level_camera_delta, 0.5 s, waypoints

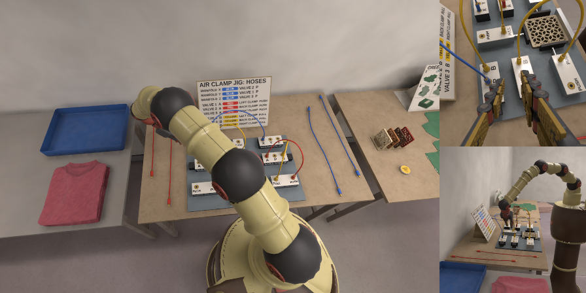R -144 894 560, 64 76 -5, -7 -1 -100, 28. Base. Camera 1108, 0 86 51, 100 -1 0

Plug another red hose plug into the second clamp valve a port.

R451504433492431533500 B500500500
